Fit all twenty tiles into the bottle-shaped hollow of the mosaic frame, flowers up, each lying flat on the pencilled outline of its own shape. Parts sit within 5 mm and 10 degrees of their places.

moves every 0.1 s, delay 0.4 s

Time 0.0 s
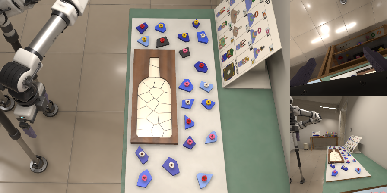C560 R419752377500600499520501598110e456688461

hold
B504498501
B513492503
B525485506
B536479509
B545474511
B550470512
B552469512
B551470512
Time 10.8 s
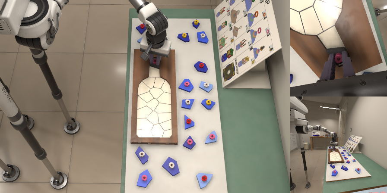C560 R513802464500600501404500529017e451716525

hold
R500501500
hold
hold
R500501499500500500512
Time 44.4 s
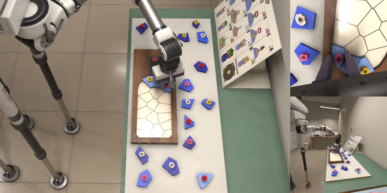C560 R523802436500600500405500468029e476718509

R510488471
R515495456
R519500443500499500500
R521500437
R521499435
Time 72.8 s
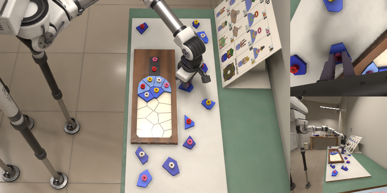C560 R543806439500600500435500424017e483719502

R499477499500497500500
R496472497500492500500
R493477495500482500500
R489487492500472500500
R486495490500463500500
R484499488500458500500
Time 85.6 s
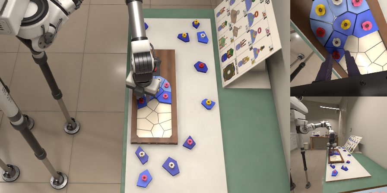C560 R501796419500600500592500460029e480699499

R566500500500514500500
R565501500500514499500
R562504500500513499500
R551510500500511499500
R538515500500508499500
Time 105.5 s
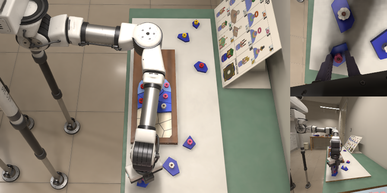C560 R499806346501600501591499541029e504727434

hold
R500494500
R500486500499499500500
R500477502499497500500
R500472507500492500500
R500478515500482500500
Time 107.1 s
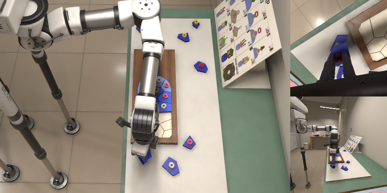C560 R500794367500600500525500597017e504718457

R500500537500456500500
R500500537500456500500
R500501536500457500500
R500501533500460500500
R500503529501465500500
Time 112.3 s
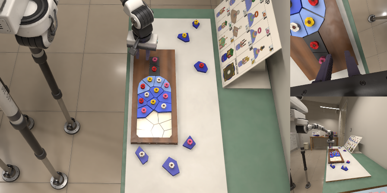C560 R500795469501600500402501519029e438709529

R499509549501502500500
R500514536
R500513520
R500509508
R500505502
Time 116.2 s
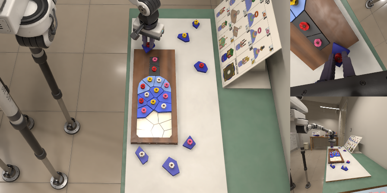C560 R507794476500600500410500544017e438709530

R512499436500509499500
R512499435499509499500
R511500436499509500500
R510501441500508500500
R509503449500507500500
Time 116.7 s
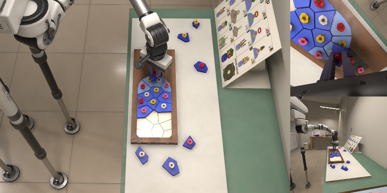C560 R513794441500600500419500559017e467711516

R507506465499505499500
R504509480499503499500
R502509492
R501506498
R500503500
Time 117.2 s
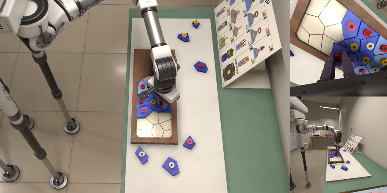C560 R518794409500600500429499571017e490714492

hold
hold
hold
hold
R500501500
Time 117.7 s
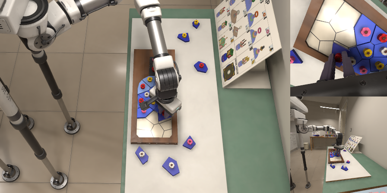C560 R519798403500600500431501573017e493717488

R500503500
R501505501500501500500
R501506501
R500506500
R500505499
R501504500
R501503500
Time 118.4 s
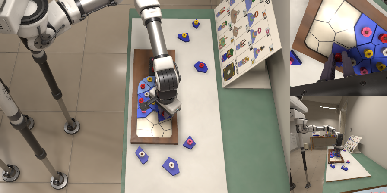C560 R519799403500600500432501573017e493717488

R500502500
hold
hold
hold
R500501500500500500512
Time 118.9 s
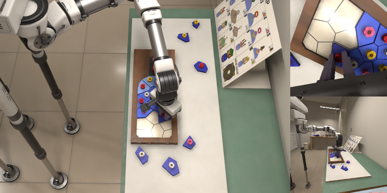C560 R519802403500600500432501573017e493719487

hold
hold
hold
R500500500
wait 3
R500495500e499501502
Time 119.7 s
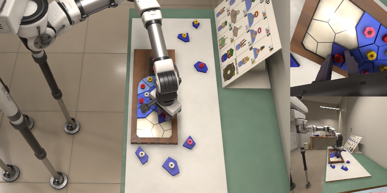C560 R519802403500600500432501573029e493719487

R500489501
R501485506
R503484513501501501500
R507489527501503501500
R510496541500505500500
R513500552500506500500
R514500558500507500500
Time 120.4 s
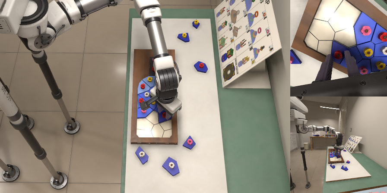C560 R519798404500600500432501573029e492717489

R515500560500507500500
R515500561500507500500
R515500560500507500500
R515500560500507500500
R515500560500506500500
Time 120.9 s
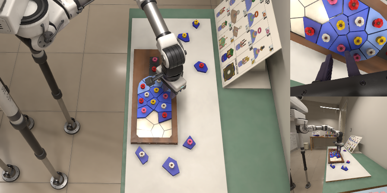C560 R525795427500600500439500579029e481715504

R515499560501506500500
R515499560501507500500
R515500560500507500500
R514502559500507500500
R514504556500507500500
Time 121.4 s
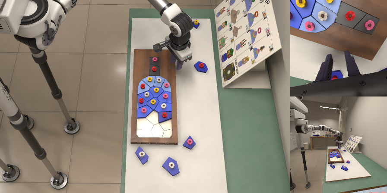C560 R534795459500600499450501586029e467715517

R511510546501505500500
R508515533501504500500
R505514518
R503509507
R501504502
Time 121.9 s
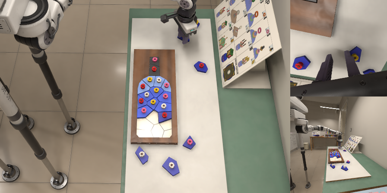C560 R543796491500600499461501592029e459717522

hold
hold
hold
hold
R500505499
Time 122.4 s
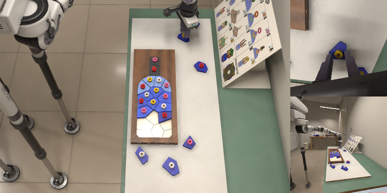C560 R545802501500600500465500594029e460721522

R500509499
R500510499
R500509500
R500505500
hold
R500500500500500500472
hold
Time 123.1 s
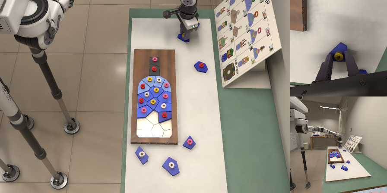C560 R545805501500600500464500593029e460722522

R500500500
hold
hold
hold
hold
hold
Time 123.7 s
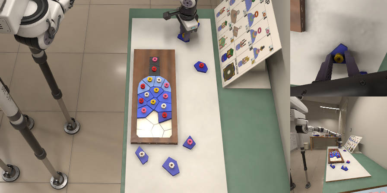C560 R545806501500600500464500593024e460723522

R500494500
R500486499
R499476496500497500500
R496472490500493500500
R492478477500485500500
R487488463500476500500
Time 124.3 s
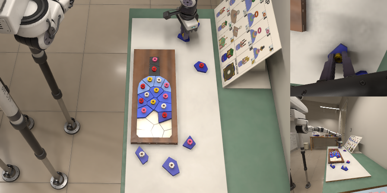C560 R545804500500600500464500593017e460723522

R483495452500469500500e500492499
R481499446500464500500e504495497
R480500443499462500500
R480500442499462500500
R480500442500462500500
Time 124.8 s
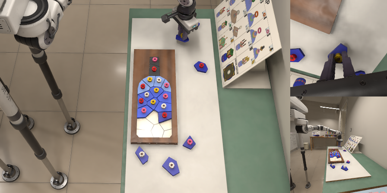C560 R541794488500600501440500580017e459715522

R480501442500461500500
R480501443500461500500
R480500443499462500500
R480500442499462500500
R480500442500461500500
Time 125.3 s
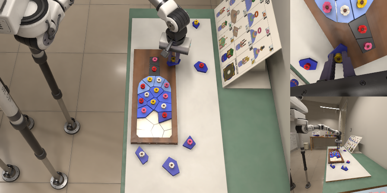C560 R529794458500600501403500522017e464711518

R481500443500461500500e530502471
R481500444500462499500
R482501448500465499500
R484503454500470500500
R489507468499478500500
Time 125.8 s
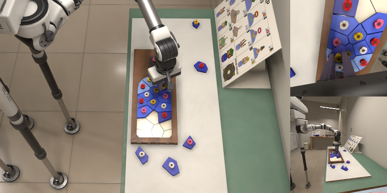C560 R518794426500600500412500453017e478709506

R494510482499487500500
R497509493
R500506498
hold
hold
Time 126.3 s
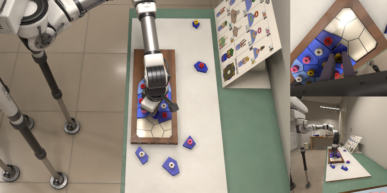C560 R509796404500600500448500415017e491710489

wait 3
R500501500500499500500
R500504500
R500506500
R500506500
R500505500
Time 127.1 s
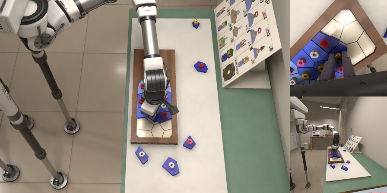C560 R509798403500600500450500413017e492712488

R500505501
R500504501
R500503501
R500502501
hold
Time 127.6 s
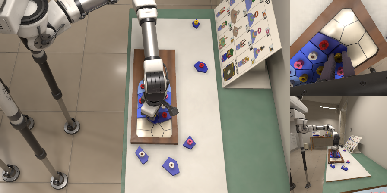C560 R509801403500600500451500413017e493713488

R500501500
hold
hold
R500501500500500500512
hold
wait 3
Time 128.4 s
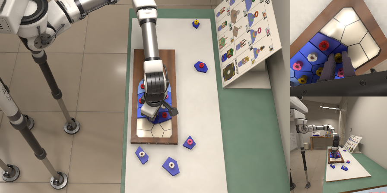C560 R509802403500600500451500413017e493714488

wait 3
R500494500
R500488499
R501484494501503500500
R504483487500508500500
R509489472500518500500
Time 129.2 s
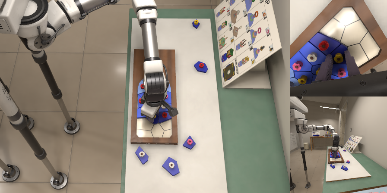C560 R509802403500600500451500413029e493714488

R514495458500527500500
R517499446500534500500
R519500441500538500500
R520502440500540500500
R519504442499538500500
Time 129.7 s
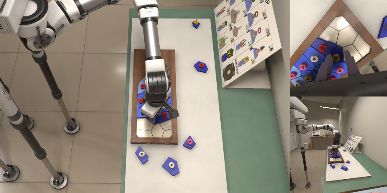C560 R511795397500600500439500421029e495711483

R515510452499531500500
R511514465500522499500
R507514480500513499500
R503510492
R501505499499501500500
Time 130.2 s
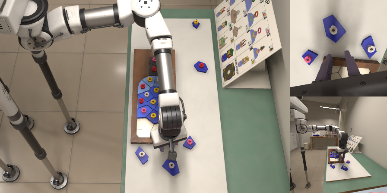C560 R520796366499600500403499477029e504717453

hold
hold
hold
hold
R501504500
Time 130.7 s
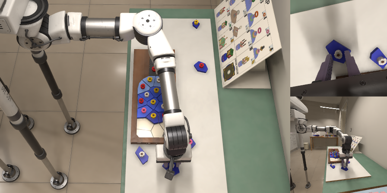C560 R523802356500600500400500500029e505722442

R501509500
R501510500
R500508500
R500505500
hold
hold
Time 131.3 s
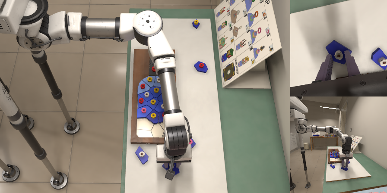C560 R523804356500600500400500499029e505723442

R500500500500500500472
hold
hold
hold
hold
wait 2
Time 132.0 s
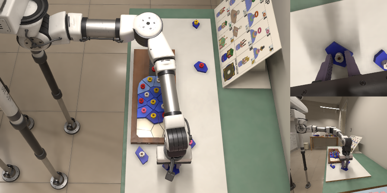C560 R523806356500600500400500499029e505724442

hold
R499494500
R499486501
R497476504500498500500
R494471510500495500500
R485477526500488500500
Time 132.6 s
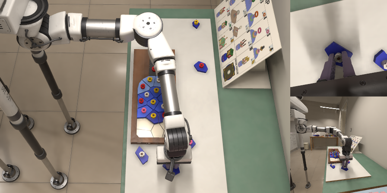C560 R523806356500600500400500499017e505724442

R476488541500482500500
R469496553500476500500
R465499559501473500500e486491557
R466502557501474501500e483493554
R470504550500477501500
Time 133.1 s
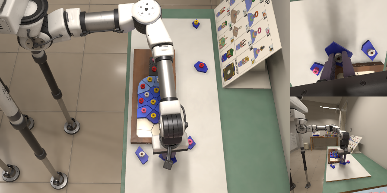C560 R519794364500600500401500487017e504717449

R479508536500483501500
R488510521501490500500
R495510509
R498507502500499500500
hold
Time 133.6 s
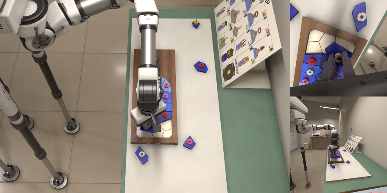C560 R503794392501600499416500445017e497711478

R500501500
hold
hold
hold
R500501500
R500503500
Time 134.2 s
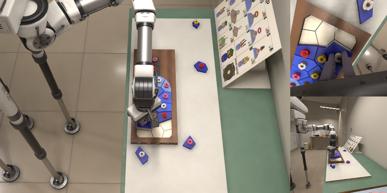C560 R501798396501600500420500441017e495712483

R500505500
R500505500
R500505499
R499505500
R499504501
R499503501
R500502500
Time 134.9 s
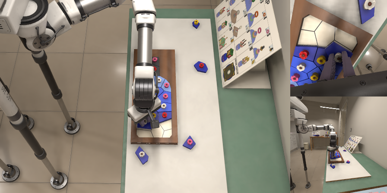C560 R501800396500600500420500441017e495713482

R500502500
hold
hold
R500500500500500500512
hold
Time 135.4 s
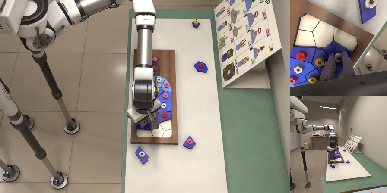C560 R500802396500600500420500441017e496714482

hold
hold
hold
hold
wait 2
R500495500
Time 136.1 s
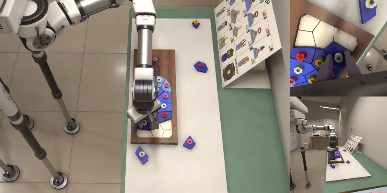C560 R500802396500600500420500441029e495715482

R500489500
R504484498500502500500
R511484495500504500500
R525490489500508501500
R538496484500513501500
R547499480500517500500
R551500477500518500500
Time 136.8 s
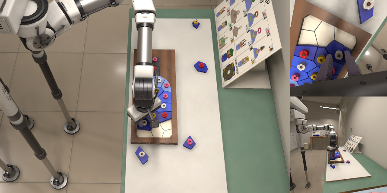C560 R501798396501600500419500441029e495712483

R552501477500518500500
R550504478500518499500
R542510482500515499500
R531515487500511499500
R518514493500506499500
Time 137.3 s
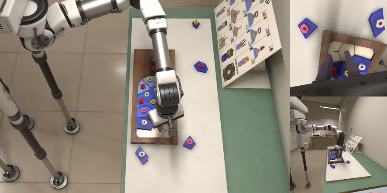C560 R521795387499600500407499463029e500714472

R508510497
hold
hold
hold
hold
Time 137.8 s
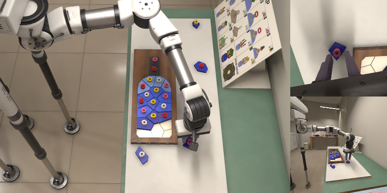C560 R540801378500600501401500486029e504721458

hold
R500505500
R500509500
R500510500
R500508500
R500505500
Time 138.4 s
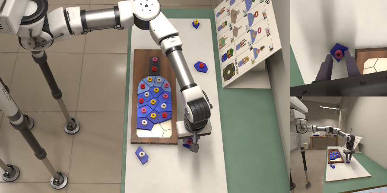C560 R541802378500600500401500486029e504721458

hold
hold
R500500500500501500472
hold
hold
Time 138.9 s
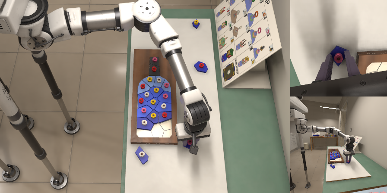C560 R541806378500600500401500486029e504724457

hold
hold
hold
hold
hold
